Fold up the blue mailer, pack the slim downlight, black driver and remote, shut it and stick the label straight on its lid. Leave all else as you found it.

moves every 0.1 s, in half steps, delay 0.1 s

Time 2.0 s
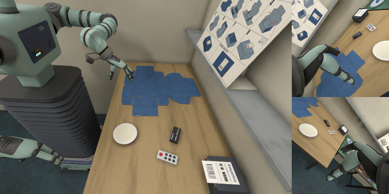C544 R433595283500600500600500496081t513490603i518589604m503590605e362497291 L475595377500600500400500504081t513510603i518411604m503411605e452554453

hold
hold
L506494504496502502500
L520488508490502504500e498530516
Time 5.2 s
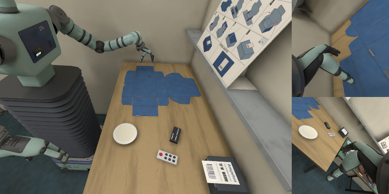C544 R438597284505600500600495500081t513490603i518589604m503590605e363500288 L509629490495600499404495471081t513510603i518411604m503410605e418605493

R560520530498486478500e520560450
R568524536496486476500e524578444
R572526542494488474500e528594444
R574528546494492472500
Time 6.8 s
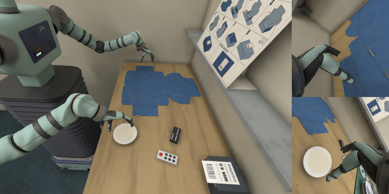C544 R477628333515599492596488527081t513490603i518589604m503590605e389598285 L509629490495600499404495471081t513510603i518411604m503410605e418605493

R480514572504472518500e514562578
R480510562506472514500e510548570
R482504552506474510500e506538560
R484502540506480508500e506526548
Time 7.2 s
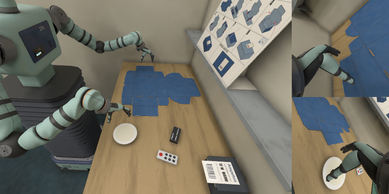C544 R472632349503600498588499547081t513490603i518589604m503590605e391613302 L509629490495600499404495471081t513510603i518411604m503410605e418605493

R488500528504486506500e504516534
R494498514502492502500e504508518
hold
R498498500
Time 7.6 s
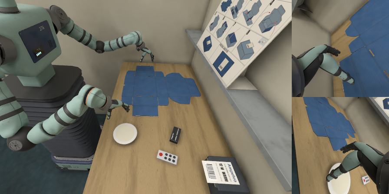C544 R470632354500600500583500555081t513490603i518589604m503590605e392617310 L509629490495600499404495471081t513510603i518411604m503410605e418605493

R498496500
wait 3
R496496500
hold
R496496498
R498496498
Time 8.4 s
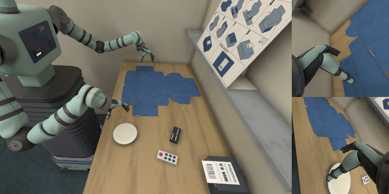C544 R470632354500600500583500555081t513490603i518589604m503590605e392617310 L509629490495600499404495471081t513510603i518411604m503410605e418605493

hold
hold
R500514498t500505501i500495501m500495500
R502538496
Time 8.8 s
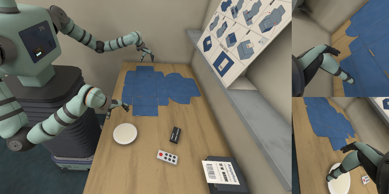C544 R470632354500600500583500555081t513490603i518589604m503590605e392617310 L509629490495600499404495471081t513510603i518411604m503410605e418605493

R502550494t500508501i500494501m500490500
R504552492t500506500i500495500m500495500
R504546492t500505500i500495500m500495500
R502536492t500505500i500496500m500496500
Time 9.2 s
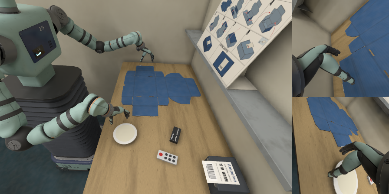C544 R471644353500600500583500555070t513498605i518581606m503581605e388619311 L509629490495600499404495471081t513510603i518411604m503410605e418605493

R504522488t500502500i500499500m500499500
R506510482t500508501i500496501m500497500
R510502474t500501500i500498500m500498500
R514498466t500505500i500498500e508494494
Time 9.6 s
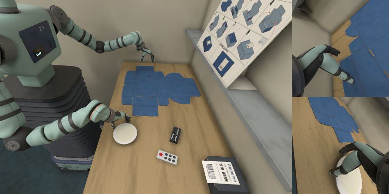C544 R473649349500600500583500555061t513504605i518577606m504578605e387619311 L509629490495600499404495471081t513510603i518411604m503410605e418605493

R518496458t500509500i500495500m500497500
R522496452t500506500i500497500m500498500
R526496448i500497500m500497500
R526496446m500497500
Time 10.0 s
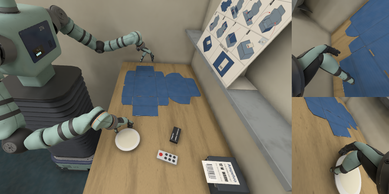C544 R478649340500600500583500555052t514510605i518573606m504576605e389617308 L509629490495600499404495471081t513510603i518411604m503410605e418605493

R524496446m500496500
R524496446t499500500
R524498446
R526496448t499499500
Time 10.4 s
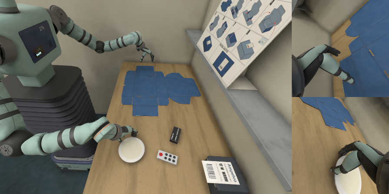C544 R484649328500600500583500555050t514510605i518572606m504573605e393613303 L509629490495600499404495471081t513510603i518411604m503410605e418605493

R524496448
R522496450t499494500i500503500m500504500
R518496458
R516496466t500497500m500503500
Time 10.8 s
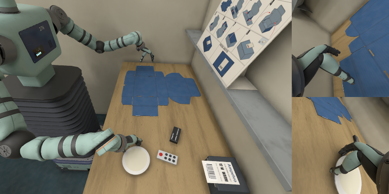C544 R489649316500600500583500556055t513507605i518574606m504574605e398609301 L509629490495600499404495471081t513510603i518411604m503410605e418605493

R508498480t500498500
R502496494i500501500
Rt500504500i500498500m500496500
Rt500506500i500497500
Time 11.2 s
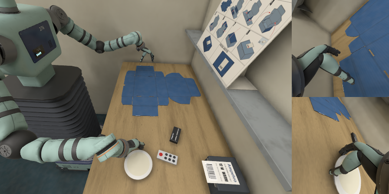C544 R491649313500600500583500555059t513504605i518575606m504576605e400607300 L509629490495600499404495471081t513510603i518411604m503410605e418605493

Rt500507500i500496500m500495500
R490490514t499504500m500497500e496508508
R480480536i500499500
R474466552500502500500t499493500i500504500m500504500
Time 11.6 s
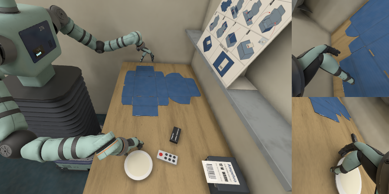C544 R490648315500600500583500555049t513510605i518571606m504571606e400608300 L509629490495600499404495471081t513510603i518411604m503410605e418605493

R470456560t500495500i500501500m500502500
R482458568500502500500t500492500i500505500m500506500 L498500500
R506466574500506502500t500496499i500503499m500503499 L500502500
R530476578500512504500t500492499i500508499m500507499 L504506500
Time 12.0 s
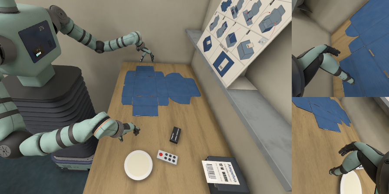C544 R486640329500600499585500553059t513504605i518575606m504576606e397610301 L509629490495600499404495471081t513510603i518411604m503410605e418605493

R550484584500516504500t500496500i500504500m500502500e562502558 L506510500
R558488586500518502500t500493500i500507500m500506500e566498570 L504510500
R558488586498518502500t500496500i500503500m500501500 L504510498
R558488584498518502500t500495500i500504500m500506500 L504508498500500500500
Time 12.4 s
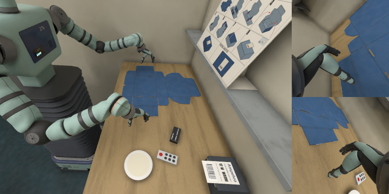C544 R497637348497600499591503542073t512496605i518583605m504581605e409610312 L511632489495600498404495471081t513510603i518411604m503410605e419605493

R558490582498518500500i500503499m500503500 L504510498
R554498572498516500500t500495499i500505499m500507500 L508516498
R548510554500512500500m500506500 L512524498
R540522530 L518530498
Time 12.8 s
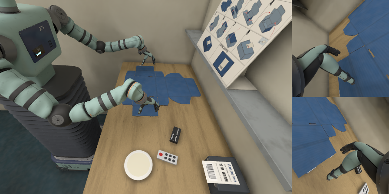C544 R510637365494600499595506530081t512491604i518588605m504587605e423604328 L513636489495600498404495471081t513510603i518411604m503410605e420605492

R530534510500502498500 L522534498500500500500
R520530500 L518528498
R510516496 L508514498
L502502498
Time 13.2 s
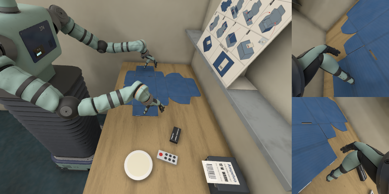C544 R517643367495600499596506529081t512490603i518589604m504590605e428600334 L517643489494600498404494471081t513510603i518411604m503410605e423603490

R498498498
hold
hold
hold
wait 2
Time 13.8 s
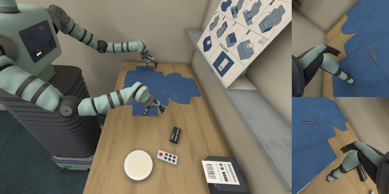C544 R517644367495600499596505529081t512490603i518589604m504590605e428600334 L518644489495600498404494471081t513510603i518411604m503410605e423603489

L496496498
hold
L498496498
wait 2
R496510500 L498510498
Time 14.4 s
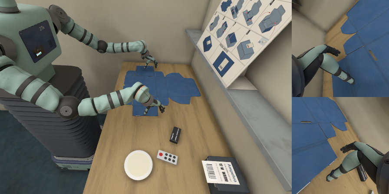C544 R517644367495600499596505529081t512490603i518589604m504590605e428600334 L517644489495600498404494471081t513510603i518411604m503410605e423603489

R496524500 L498522498
R498528500 L498526498
R496524500 L496524496
R488514498 L488512492
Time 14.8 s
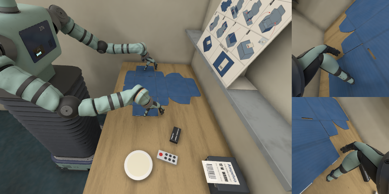C544 R517649367495600499596505529081t512490603i518589604m504590605e428600335 L518649489494600498404494471081t513510603i518411604m503410605e423603488

R478502496 L478502484
R468502488 L472500476
R464500480m500496501 L468500472m500503501
R460500472m500496501 L464500470m500504501
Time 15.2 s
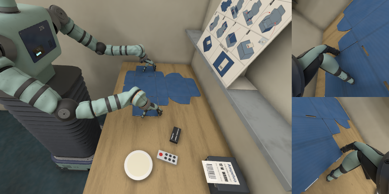C544 R513650366496600499596504529081t512490603i518590604m504593604e424604333 L514650486496600499404495471081t513510603i518410604m503407604e420606488

R458500470500502502500m500496501 L462500468500502502500m501505501
R456502470m500496501 L460502468
R456502470 L462500466498502502500i500501501m501506502
R456502468500502504500i500498501m500497501 L462502464m501508502
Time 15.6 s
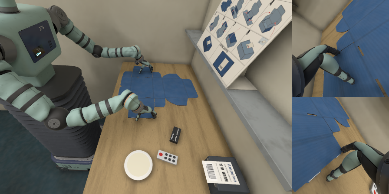C544 R505650361497600499596504528081t512490603i518590604m503590605e416610326 L506650480496600499404496471081t513510603i518410604m502407604e413612487

R458502466 L462502462m502508502
R458502464 L462502460498502504500m503509502
R458502462 L464502460
R458502460498502502500 L464502458498504504500m503509502
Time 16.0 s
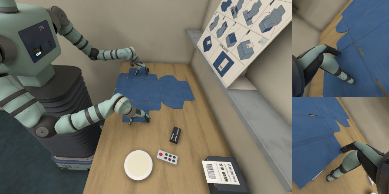C544 R496650354496600499596504527081t512490603i518589604m503590605e407614320 L499650472496600499404496472081t513510603i517413605m502408605e407616485

R458502460 L462502458i501498499m504510502e480514490
R458502462 L462504458i501497499
R460502464500500504500m501498500 L464502460
R460502462 L464502460i500496499
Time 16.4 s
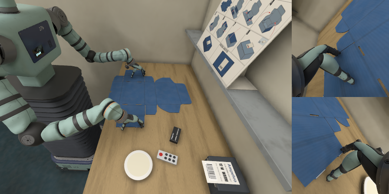C544 R487650345497600499597503526081t512490603i518589604m503589606e398616314 L491650464496600499404496473081t513511603i518413605m502409605e401620482

R462502464500502504500 L468504460498504502500m504509501
R470502472 L472504468i499500500
R478502480i501499500 L478502474m504509501
R486502488 L488502484498502504500
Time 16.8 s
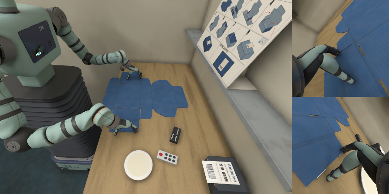C544 R480650338496600499597504525081t512490603i517589604m503589605e391617308 L485650457497600499404496474081t513511603i518410604m503411605e396623478

hold
Rm502499501
hold
R498500502 Lm504507502
R500490504i500499501
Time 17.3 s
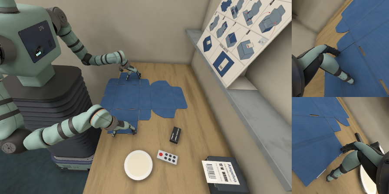C544 R478650336496600499597504525081t512490603i518589604m503589605e389616307 L483650456496600499404496474081t513511603i517411604m503411605e396623477

R506478510500500502500
R518480522500502502500
R530490534500504500500i499500500m503503499
R530498540m504505499
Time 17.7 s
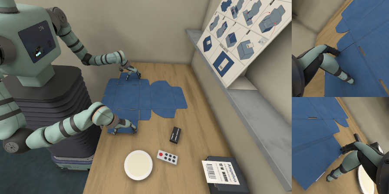C544 R480647338495600498597505523081t512490603i518588605m501584606e392616308 L483650456496600500404496473081t513511603i517411604m503411605e396623477

R526502540502500500500m508508499
R516510532m511508499
R504516522m513507499
R492510516m516505499
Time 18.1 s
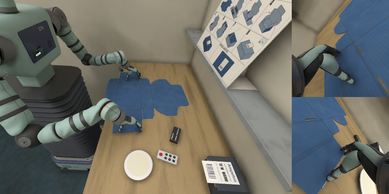C544 R486649342495600498598506518081t512490603i517589604m494588605e398616313 L483650456496600500404496472081t513511603i517411604m498409605e396623477

R480506514m517504500 L496502486m510510501
R476504508m518501500 L492502480m511510501
R474502500502494502500i501498501m520497501 L488502474496508502500m512512501
R472502494m520495501 L484500468m513514502
